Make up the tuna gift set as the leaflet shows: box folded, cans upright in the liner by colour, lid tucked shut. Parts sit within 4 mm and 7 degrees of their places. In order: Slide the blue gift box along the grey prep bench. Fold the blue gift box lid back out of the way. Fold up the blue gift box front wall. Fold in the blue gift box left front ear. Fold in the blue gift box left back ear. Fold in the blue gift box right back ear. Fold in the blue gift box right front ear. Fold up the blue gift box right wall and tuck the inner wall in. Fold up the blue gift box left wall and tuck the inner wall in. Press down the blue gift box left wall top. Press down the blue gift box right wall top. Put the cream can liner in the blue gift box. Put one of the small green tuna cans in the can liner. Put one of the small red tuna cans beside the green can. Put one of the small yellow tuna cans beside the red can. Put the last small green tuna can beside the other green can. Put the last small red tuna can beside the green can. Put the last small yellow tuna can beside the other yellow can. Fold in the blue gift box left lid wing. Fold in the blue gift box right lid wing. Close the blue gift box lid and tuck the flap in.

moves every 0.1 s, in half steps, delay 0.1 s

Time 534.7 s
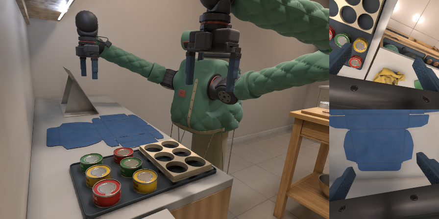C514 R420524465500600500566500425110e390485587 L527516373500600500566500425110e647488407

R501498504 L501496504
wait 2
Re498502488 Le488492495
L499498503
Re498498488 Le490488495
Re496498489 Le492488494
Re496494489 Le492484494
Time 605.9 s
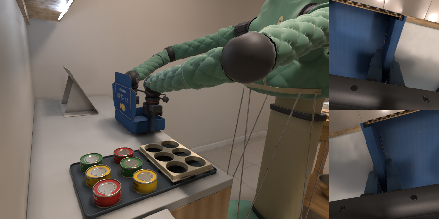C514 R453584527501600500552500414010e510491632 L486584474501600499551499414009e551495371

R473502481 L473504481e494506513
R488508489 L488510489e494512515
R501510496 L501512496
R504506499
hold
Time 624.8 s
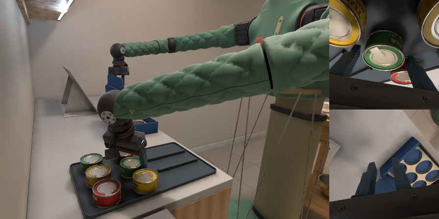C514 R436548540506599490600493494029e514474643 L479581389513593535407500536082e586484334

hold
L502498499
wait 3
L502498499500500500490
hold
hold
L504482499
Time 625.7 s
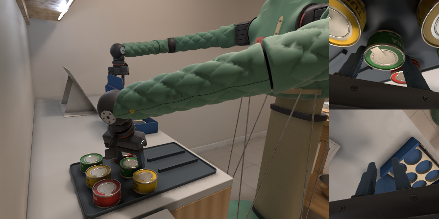C514 R436548540506599490600493494029e514474643 L479581389513593535407500536065e586484334

L504452499
L503424510500496500500
L506412532500488500500e493470498
L510424562502476499500e495472497
L514456594504462499500e492490502
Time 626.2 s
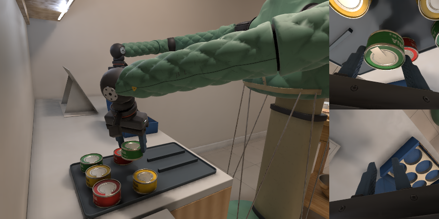C514 R436547540506599490600493494029e514474643 L480564396510593536404499527065e588476331

L517484616506454498500e485510511
L516492621506450500500e480512515
L516498621506450500500e476508516
L517498623506450500500e469508521
L518496625507450502500e461510528
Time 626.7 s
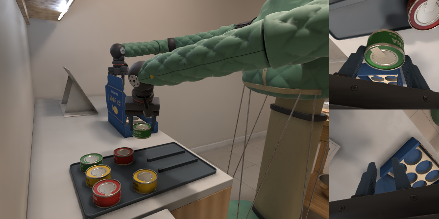C514 R436548540506599490600493494029e514474643 L483563429492591541402500482065e585476333

L514496622505450503500e456510531
L510496621505450503500e446516541
L500494622505448503500e435520553
L483498617505450503500e426526564
L466498614505450503500
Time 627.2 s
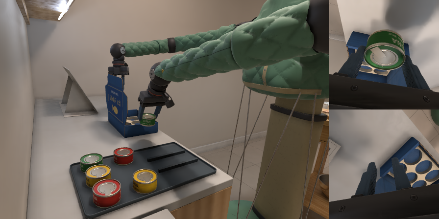C514 R436548540506599489600493494029e514474643 L483563461472589536420499440065e572479343

L449496607505452503500
L435494599503454503500
L426496596502454506500e417540607
L420496591502454506500e421536612
L418498584502456506500e428536616
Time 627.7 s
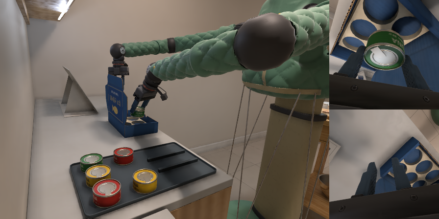C514 R436548540506599489600493494029e514474643 L465563488456587523453500412065e551489368

L414504579501458504500e433538623
L415512568501466504500e444534617
L419514556501478504500e454526605
L440508536501488502500
L473502513
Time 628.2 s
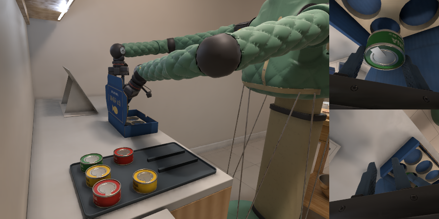C514 R436548540506599489600493494029e514474642 L444566506450586512477500403065e538495394

hold
hold
hold
hold
L502514499
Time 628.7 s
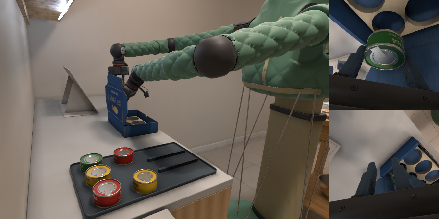C514 R436547540506599490600493494029e514474643 L443566506450586512477500403065e538495394

L501532497
L503540497
L504536499
L504528499e498518520
L504520499
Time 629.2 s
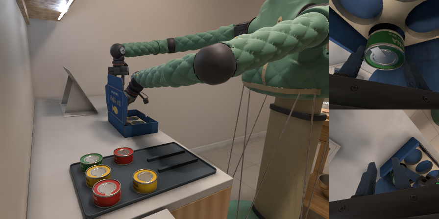C514 R436548540506599490600493494029e514474642 L443576506450586512477500403065e539501396

L506510498499500496500
L508508499498500492500
L504508499497500484500
L499512498495500478500
L497512499496500482500
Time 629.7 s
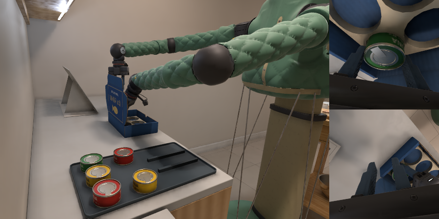C514 R436548540506599489600493494029e514474643 L443580506459591509477500403065e538500400

L500512500497500490500
L502506499
hold
hold
hold
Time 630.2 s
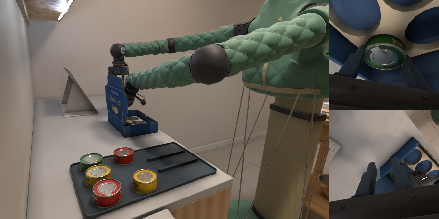C514 R436548540506599490600493494029e514474642 L442581506463593508477499403065e537501402

L502496499
hold
hold
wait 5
L504494499500500500510
L504498499500500500506
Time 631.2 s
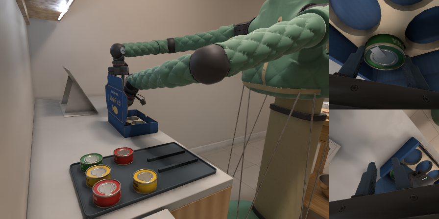C514 R436548540506599489600493494029e514474642 L442581506463593508477499403065e537501402

L503500497
L503502497
L502498499
L504478501
L507448502
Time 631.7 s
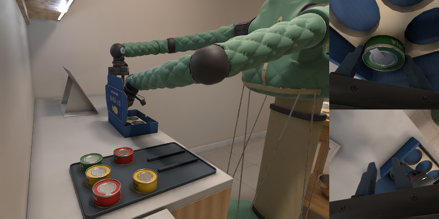C514 R436548540506599489600493494029e514474642 L442582506463593508477500403071e537501402

L525432488
L556436467e511474450
L579456440e526480426
L589474418e542490409
L590492408e552502407
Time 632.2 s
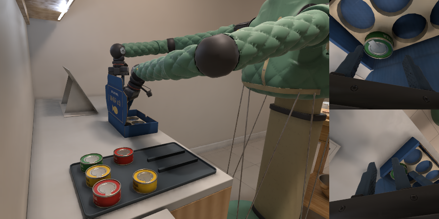C514 R436547540506599489600493494029e514474642 L455568497463592508477499403071e543494383

L587498400e559498403
L582500396e564496406
L573500390e570494406
L558500387e573494413
L543500374499502498500e576488416
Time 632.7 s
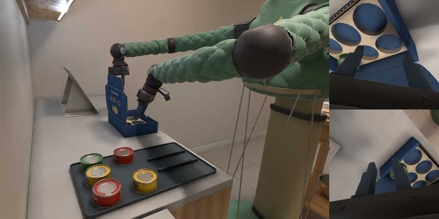C514 R436548540506599489600493494029e514474643 L477567467463592508477499403071e562491356

L525500372e574484423
L508498371500504500500e567478434
L497498368500506500500
L489498371
L488498372499504498500e552484460
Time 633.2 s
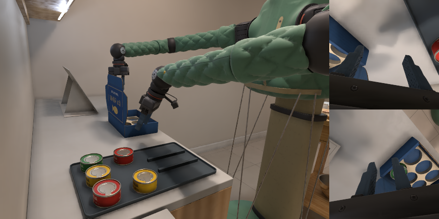C514 R436548540506599490600493494029e514474643 L478568432463592510473500404071e582485337

L488498373500506500500e551480462
L488496372500506500500e546482468
L487496370500506500500e540486474
L482496369500506500500e537488477
L483498371500508500500e530496484
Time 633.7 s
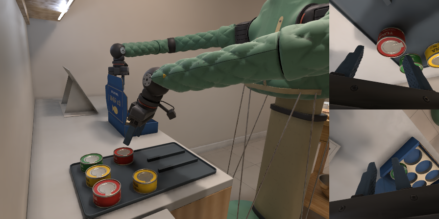C514 R436548540506599489600493494029e514474643 L474568397464593512468500405071e597480327

L486498374500506500500e525498488
L488498372500506500500e520500491
L485502370500506500500e513506496
L485510370500506500500e504512501
L489510409499504503500e495512504
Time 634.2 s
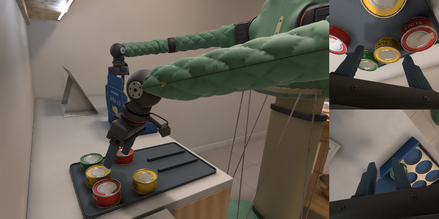C514 R436548540506599490600493494029e514474643 L469569363466593515462501408071e606479323

L496502457499502503500
L502498493
hold
L503496503
hold
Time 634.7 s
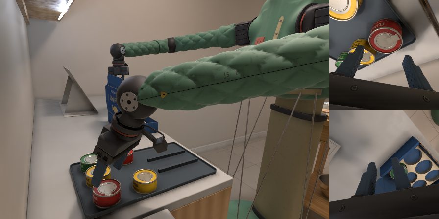C514 R436547540506599490600493494029e514474643 L469570357465593515461500408071e607479322

hold
L501498504
hold
hold
L503498501500500500514
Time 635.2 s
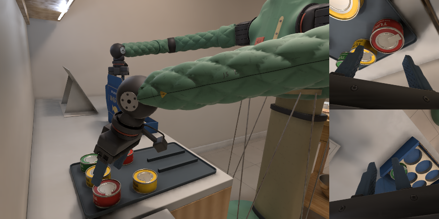C514 R436548540506599490600493494029e514474643 L469570358465593515461500408071e606479322

L500514500
L497532499
L498540501
L500532500
L500528500
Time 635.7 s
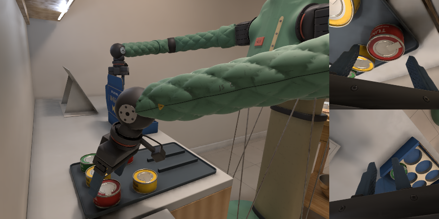C514 R436548540506599490600493494029e514474643 L468578358465593515461500408085e604483324

L503522501
L504512501
L504502499
hold
hold
hold
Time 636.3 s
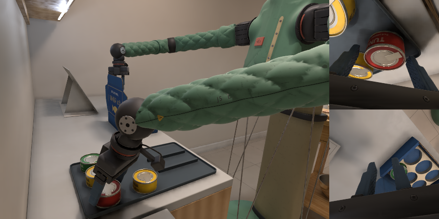C514 R436548540506599490600493494029e514474643 L468581358465593515461500408085e604485324

hold
hold
L502496499
hold
hold
hold
L502498499500500500473
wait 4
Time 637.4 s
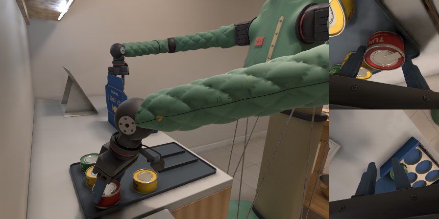C514 R436548540506599490600493494029e514474643 L468581358465593515461500408065e604485324

hold
hold
L503496501500500500490
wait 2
L503480501e481492506
L503448501e490484501
L504422511500496500500e495476497
L509412533500488500500e495472497
L514428563501478502500e488480502
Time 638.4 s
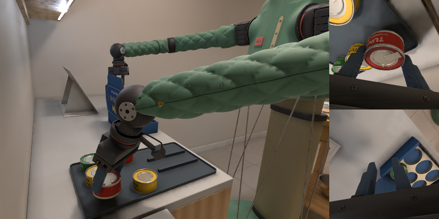C514 R436548540506599490600493494029e514474643 L468570359465593514463500407065e606478322

L518454595501466504500e479488507
L523486615501460504500
L523494621501456504500
L524496618501456504500
L524498618501456504500e440528534
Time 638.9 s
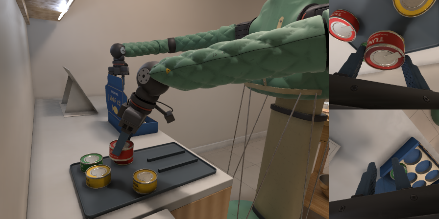C514 R436548540506599490600493494029e514474643 L473563386459591501496500400065e601479325

L525498620501454504500e430530542
L525496616499456504500e424534550
L527496622499456504500e418540558
L526496618499456504500e416542565
L525498620499454503500e409544576
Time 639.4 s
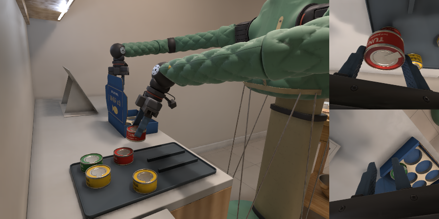C514 R436548540506599490600493494029e514474643 L480562422459589482541500409065e583487337

L521498617499454503500e406544587
L518498618497456503500e406546598
L509496617497456503500e407546608
L494496616497454503500e406542619
L475498611497454503500e411542628
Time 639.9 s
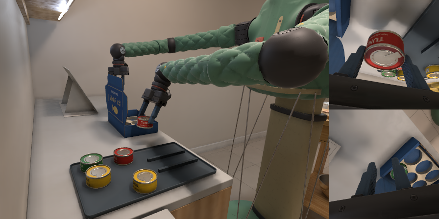C514 R436548540506599490600493494029e514474643 L482563453469588464575500434065e558498363

L457496607497456503500e418538636
L442496601497458503500e424526641
L431500592497460503500e421488639
L423504586497462503500e428482641
L422506576499470503500e445496636
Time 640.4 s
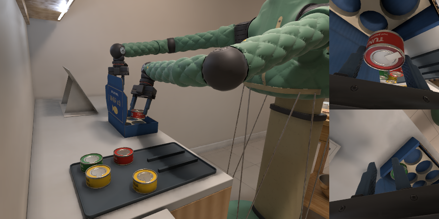C514 R436548540506599490600493494029e514474642 L467563478482586452594500465065e538500398

L426512562501482502500e462506622
L445508537501492502500
L473502515
L496498499
hold
